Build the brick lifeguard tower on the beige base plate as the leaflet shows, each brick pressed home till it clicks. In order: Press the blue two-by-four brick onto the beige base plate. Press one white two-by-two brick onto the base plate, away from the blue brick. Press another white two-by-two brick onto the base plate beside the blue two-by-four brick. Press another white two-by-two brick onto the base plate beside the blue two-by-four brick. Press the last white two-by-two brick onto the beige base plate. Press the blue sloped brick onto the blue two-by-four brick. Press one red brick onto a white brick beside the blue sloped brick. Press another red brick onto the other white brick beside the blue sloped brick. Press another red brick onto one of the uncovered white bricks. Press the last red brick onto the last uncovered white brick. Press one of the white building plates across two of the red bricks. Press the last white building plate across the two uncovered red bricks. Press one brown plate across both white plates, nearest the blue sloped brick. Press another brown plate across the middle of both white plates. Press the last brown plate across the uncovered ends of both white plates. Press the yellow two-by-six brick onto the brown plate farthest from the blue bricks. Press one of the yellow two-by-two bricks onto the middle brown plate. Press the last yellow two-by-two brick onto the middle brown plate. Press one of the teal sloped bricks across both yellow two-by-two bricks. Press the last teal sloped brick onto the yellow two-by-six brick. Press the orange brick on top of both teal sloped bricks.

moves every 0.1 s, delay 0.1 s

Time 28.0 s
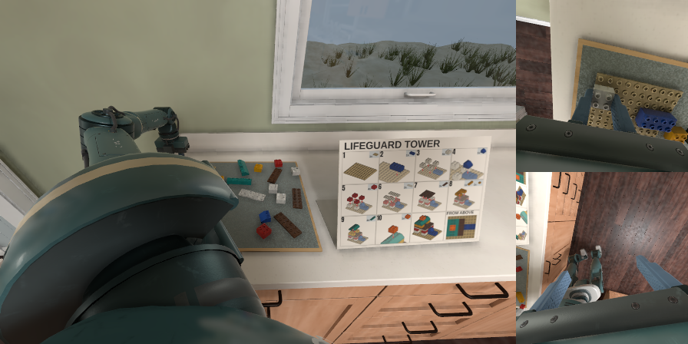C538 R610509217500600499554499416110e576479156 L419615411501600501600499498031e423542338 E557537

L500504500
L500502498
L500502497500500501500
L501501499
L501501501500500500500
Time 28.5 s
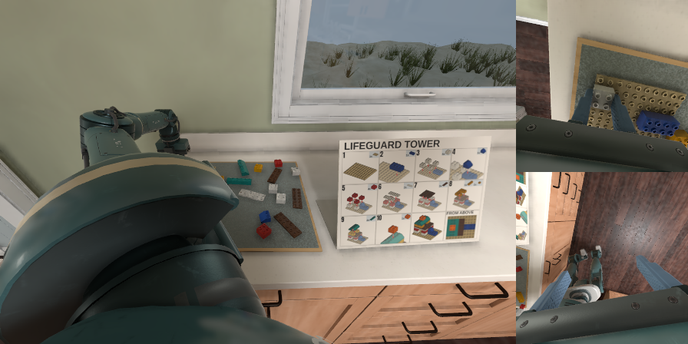C538 R610509217500600499554499416110e576479156 L419616411500600501600500498031e423542338 E557537

L500501502
L498501501
L498505500
L499509499
L499510499
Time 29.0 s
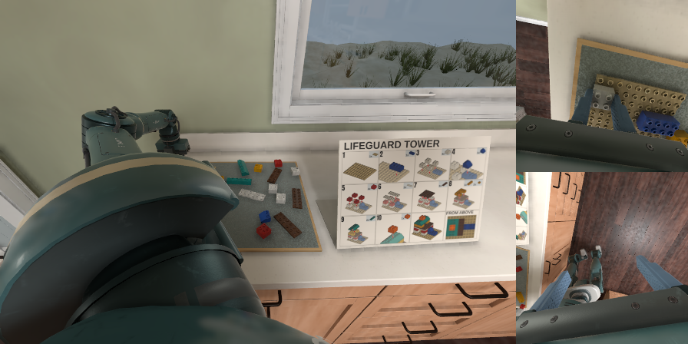C538 R610509217500600500554500416110e576479156 L419616412501600501600499498031e423542339 E557537

hold
L499507499
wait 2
L500503499
L500500500
hold
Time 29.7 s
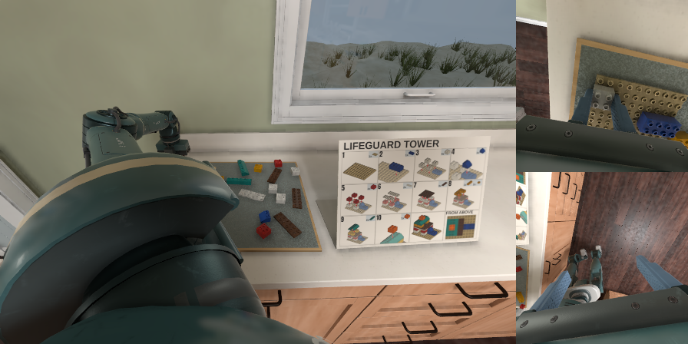C538 R610509217500600500554500416110e576479156 L419617412500600502600500498031e423542339 E557537

L500500499500500500510
L500500499
hold
hold
hold
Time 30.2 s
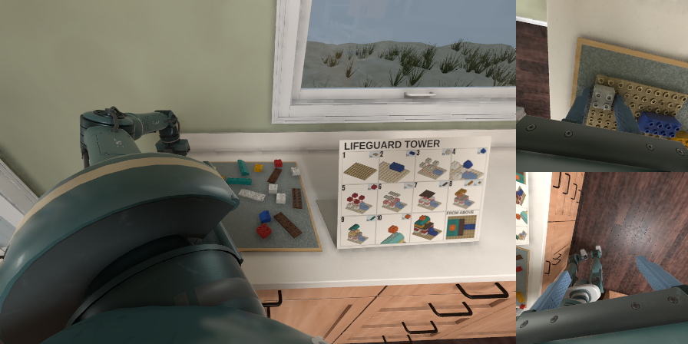C538 R610508217500600499554499416110e576479156 L419617411500600501600500498041e423542338 E557537

hold
L500494500
L500486500
L502478500e495501496
L506475500499500500507
L520482500500499500500
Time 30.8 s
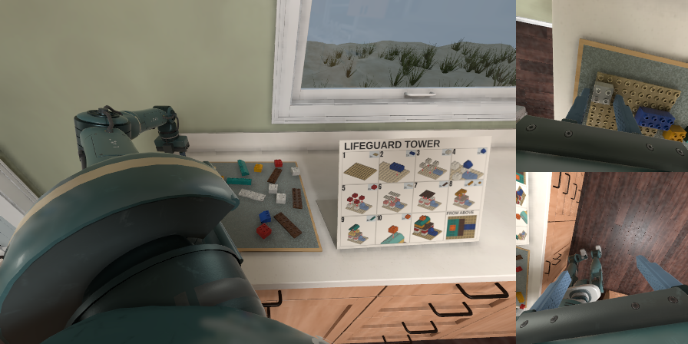C538 R610509217500600499554499416110e576479156 L419610411501600501600500498041e421542336 E557537

L535493499
L551499499500498500500
L561500500
L566500500500498500500
L566501499
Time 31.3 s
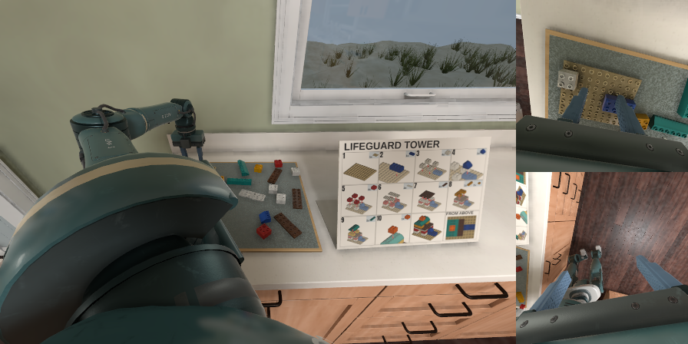C538 R610509217500600499554499416110e576480156 L443607411500600501600500500048e424541339 E557537

L566500499500498500500
L567500499
L566501499499498499500
L567501499500498499500
L565500499500498500500
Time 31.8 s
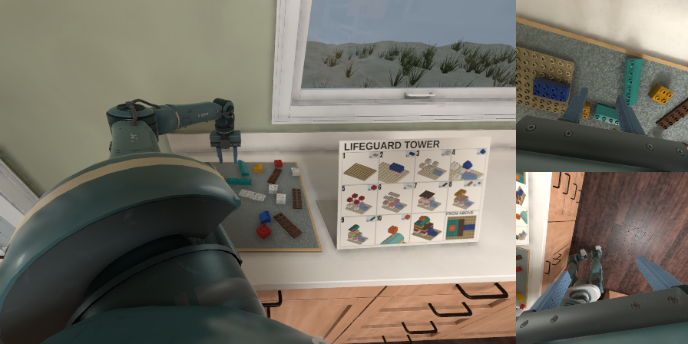C538 R610509217500600499554499416110e576480156 L478607410501600501600499504048e439541348 E557537

Re500500500 L566500499500498500500e542497517
L566501499
L566501500501498500500
L566505499500498500500
L566506499500498499500
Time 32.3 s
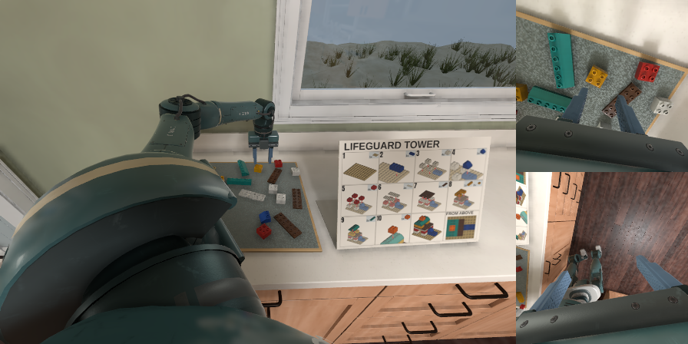C538 R610509217500600499554499416110e576480156 L509607409500600501600500507048e458541354 E557537

L561507499
L554506500501499500500
L537505499
L520503500
L507501501
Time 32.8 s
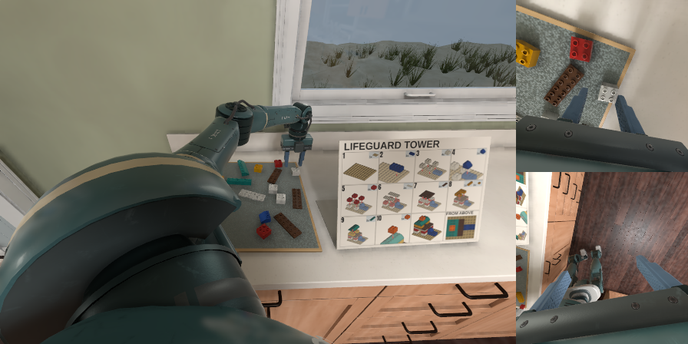C538 R610509217500600499554499416110e576479156 L538610408500600501600500509048e486544354 E557537

L502500500500500499500
hold
hold
L500506499
L500511498
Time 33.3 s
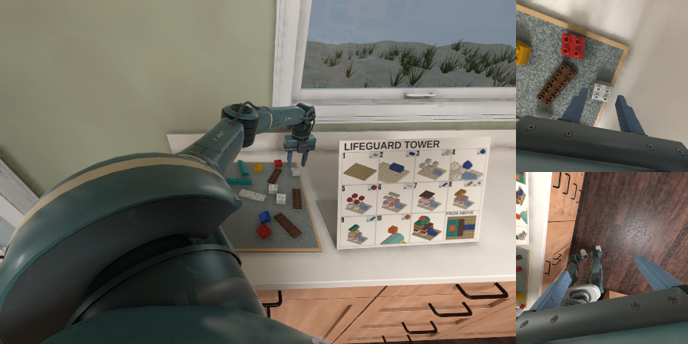C538 R610509217500600499554499416110e576480156 L540611408501600501600499509048e488544354 E557537

L501513498
L501512499500501500500
L500511500
L500510500
L500506500
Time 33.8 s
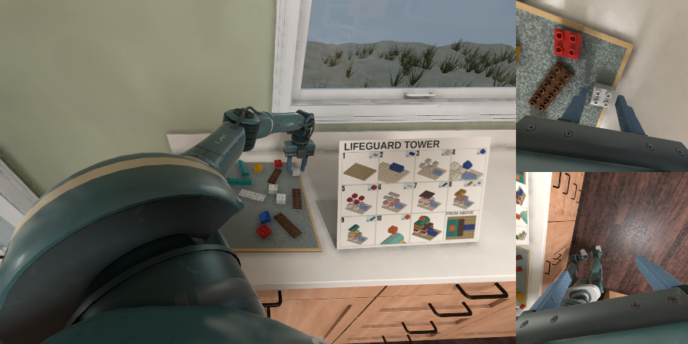C538 R610509217500600499554499416110e576480156 L540617408501600501600499509048e489547354 E557537

hold
hold
L500500500500500500460
L500500500500500500460
L500500500500500500460
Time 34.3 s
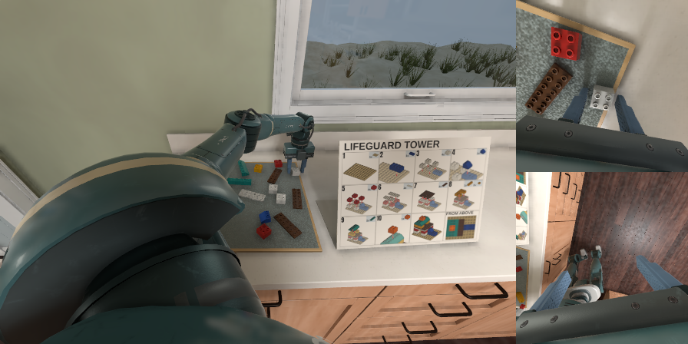C538 R610509217500600499554499416110e576480156 L541618408501600501600499509037e489548354 E557537

L500500500500500500463
hold
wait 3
L499494500
L495487500
L482481501
